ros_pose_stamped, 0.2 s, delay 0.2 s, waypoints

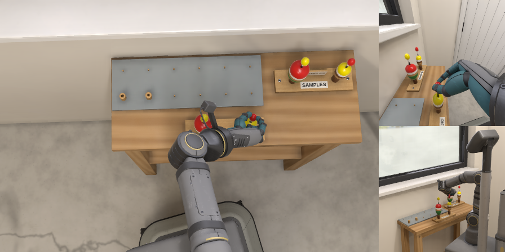R 380 -189 171, 56 -39 -73, -57 -82 0, 3, tips 16 29 104, 13 51 105, 6 38 52. Camera 187 6 1318, 18 -5 -98, -27 -96 -1
pose: {position: {x: 0.3803, y: -0.1892, z: 0.1714}, orientation: {x: 0.888, y: -0.279, z: 0.348, w: 0.111}}
gripper: {position: 0.0025}
thumb: {thumb_x: 0.0160, thumb_y: 0.0291, thumb_z: 0.1042}
index: {index_x: 0.0131, index_y: 0.0507, index_z: 0.1049}
middle: {middle_x: 0.0057, middle_y: 0.0378, middle_z: 0.0524}

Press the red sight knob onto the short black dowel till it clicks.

pose: {position: {x: 0.3808, y: -0.1890, z: 0.1652}, orientation: {x: 0.885, y: -0.286, z: 0.349, w: 0.114}}
gripper: {position: 0.0000}
thumb: {thumb_x: 0.0172, thumb_y: 0.0334, thumb_z: 0.1030}
index: {index_x: 0.0136, index_y: 0.0469, index_z: 0.1039}
middle: {middle_x: 0.0056, middle_y: 0.0378, middle_z: 0.0523}
